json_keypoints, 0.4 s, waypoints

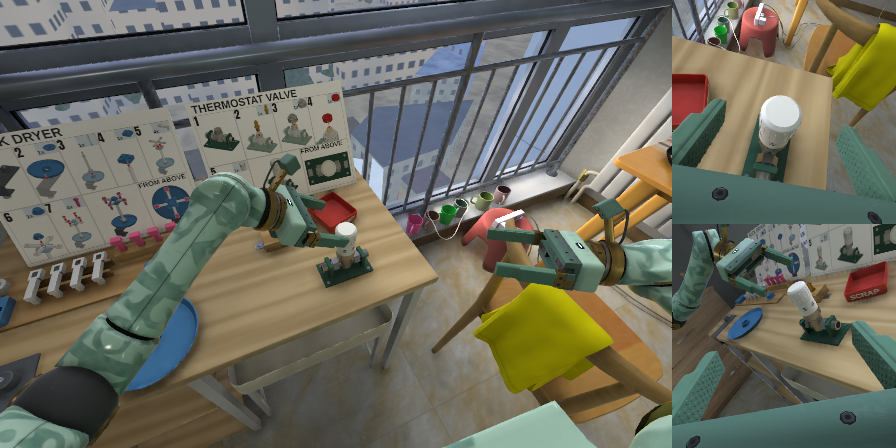R 350 -374 205, 56 81 -17, 74 -58 -34, 110. L 515 -124 184, 12 -80 -59, -99 -14 -1, 95. Camera 149 -24 595, 64 -20 -74, -29 -96 0
{"right": {"points": [283.2, -471.9, 225.1, 301.9, -336.8, 227.3, 398.3, -411.9, 183.1]}, "left": {"points": [500.5, -28.8, 254.7, 458.0, -132.7, 183.1, 572.3, -116.2, 184.5]}}

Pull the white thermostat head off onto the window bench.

{"right": {"points": [283.1, -471.4, 225.3, 301.7, -336.2, 227.5, 398.2, -411.3, 183.3]}, "left": {"points": [502.3, -38.6, 247.4, 460.0, -141.7, 174.4, 574.2, -124.2, 174.9]}}
